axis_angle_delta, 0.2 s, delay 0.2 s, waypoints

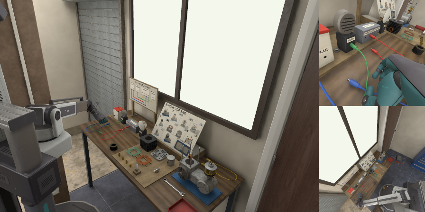R 723 126 804, 39 -3 -92, -20 -98 -5, 5, tips 17 30 104, 18 66 105, 6 36 87, -9 31 78, -18 32 70. Base. Camera -615 -978 1729, 84 35 -40, 40 -92 4

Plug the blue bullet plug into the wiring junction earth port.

position: 1.7 -0.4 -1.1; rotation: -0.51 0.05 -0.86 0.4; gripper: 0.5; thumb: 0.1 0.0 0.1; index: 0.0 0.1 0.0; middle: 0.0 0.0 0.0; ring: 0.0 -0.1 -0.1; little: 0.0 0.0 -0.1
base: 0.0 0.0 0.0
